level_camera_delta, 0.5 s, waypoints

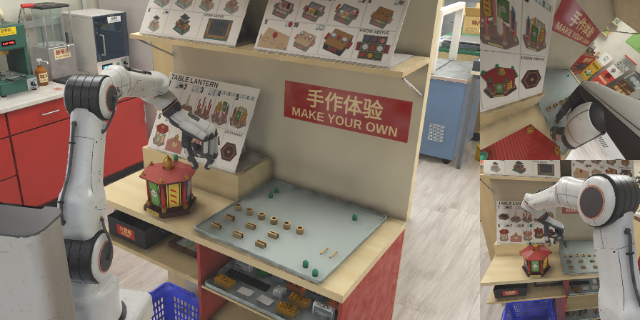R -126 662 1514, 1 100 -2, 99 -1 -10, 6, tips 22 46 177, 22 86 178, 9 62 106, -14 57 94, -30 56 85. Base. Camera 831, 0 39 92, 100 0 0

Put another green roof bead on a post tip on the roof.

R627543359501506501501t500500500i500500500m500500500r500500500l500500500 B500500500
